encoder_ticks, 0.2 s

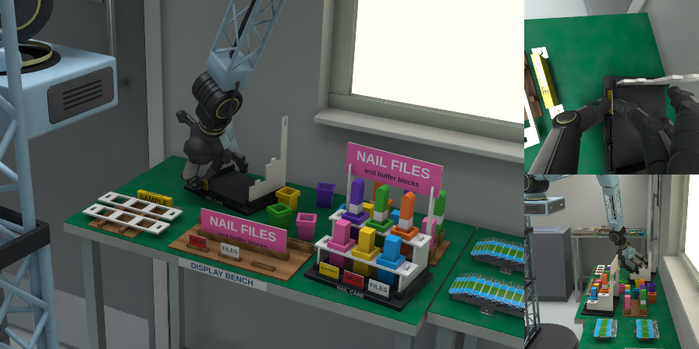R joints 31 71 28 117 -1 -14 -11, 641 53 824, 30 35 -89, 94 -25 22, 0, tips 0 -12 176, 30 100 174, 0 10 179, -30 101 174. Torso joints 716. Camera -756 -957 1605, 78 48 -41, 53 -85 2
2401,2851,2361,3381,2040,1883,1928,0,0,-12,176,30,100,174,0,10,179,-30,101,174,716

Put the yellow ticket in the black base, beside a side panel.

2400,2852,2361,3380,2040,1883,1928,0,0,-13,176,30,100,173,0,10,178,-30,100,174,716
